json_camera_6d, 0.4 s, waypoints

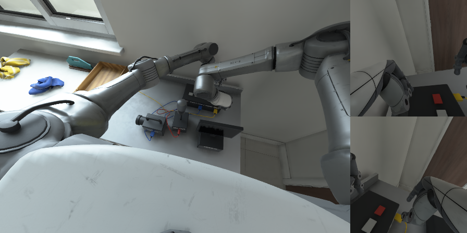R 254 -70 663, 14 21 97, 96 22 -19, 17, tips 15 27 134, 17 74 136, 7 47 80, -11 43 71. L 278 -196 732, 15 72 67, -99 13 8, 0, tips 23 -48 87, 19 -51 134, 7 -47 80, -11 -43 72. Base. Head 15 62. Camera 690, 0 -46 -89
{"right": {"position": [0.254, -0.070, 0.663], "rotation": [0.246, -0.955, 0.168, 0.959, 0.215, -0.185], "gripper": 0.017, "thumb": [0.015, 0.027, 0.134], "index": [0.017, 0.074, 0.136], "middle": [0.007, 0.047, 0.080], "ring": [-0.011, 0.043, 0.071]}, "left": {"position": [0.278, -0.196, 0.732], "rotation": [0.029, 0.679, -0.734, -0.988, 0.133, 0.084], "gripper": 0.000, "thumb": [0.023, -0.048, 0.087], "index": [0.019, -0.051, 0.134], "middle": [0.007, -0.047, 0.080], "ring": [-0.011, -0.043, 0.072]}, "base": [0.000, 0.000, 0.000], "head": [0.253, 1.083]}

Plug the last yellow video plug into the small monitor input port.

{"right": {"position": [0.254, -0.070, 0.663], "rotation": [0.246, -0.955, 0.167, 0.959, 0.215, -0.185], "gripper": 0.018, "thumb": [0.015, 0.027, 0.134], "index": [0.017, 0.075, 0.136], "middle": [0.007, 0.047, 0.080], "ring": [-0.011, 0.043, 0.071]}, "left": {"position": [0.278, -0.196, 0.732], "rotation": [0.029, 0.679, -0.733, -0.988, 0.132, 0.084], "gripper": 0.031, "thumb": [0.013, -0.012, 0.133], "index": [0.015, -0.099, 0.137], "middle": [0.007, -0.047, 0.080], "ring": [-0.011, -0.043, 0.072]}, "base": [0.000, 0.000, 0.000], "head": [0.253, 1.083]}
